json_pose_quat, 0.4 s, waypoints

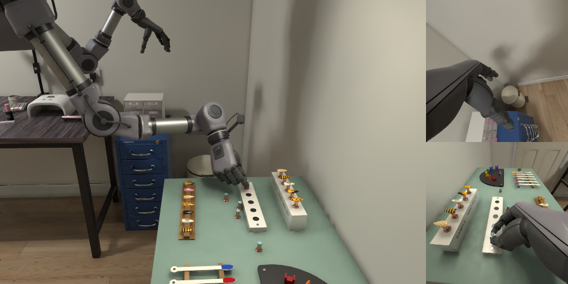R 517 -504 836, 49 -26 -84, -62 -78 -12, 0, tips 14 38 124, 21 57 126, 5 43 68, -12 41 60, -27 38 54. L 523 215 1116, 0 0 -100, -100 0 0, 96, tips 15 12 123, 26 -105 124, 5 -106 125, -16 -106 122, -40 -102 103. Base. Camera 36 -1140 1331, 46 78 -42, 87 -50 2
{"right": {"position": [0.517, -0.504, 0.836], "rotation": [0.037, 0.899, -0.331, 0.284], "gripper": 0.000, "thumb": [0.014, 0.038, 0.124], "index": [0.021, 0.057, 0.126], "middle": [0.005, 0.043, 0.068], "ring": [-0.012, 0.041, 0.060], "little": [-0.027, 0.038, 0.054]}, "left": {"position": [0.523, 0.215, 1.116], "rotation": [0.000, -0.707, 0.707, 0.000], "gripper": 0.096, "thumb": [0.015, 0.012, 0.123], "index": [0.026, -0.105, 0.124], "middle": [0.005, -0.106, 0.125], "ring": [-0.016, -0.106, 0.122], "little": [-0.040, -0.102, 0.103]}, "base": [0.000, 0.000, 0.000]}

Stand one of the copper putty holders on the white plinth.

{"right": {"position": [0.517, -0.504, 0.833], "thumb": [0.016, 0.041, 0.123], "index": [0.021, 0.053, 0.124], "little": [-0.027, 0.039, 0.054]}, "left": {"position": [0.523, 0.215, 1.115]}}
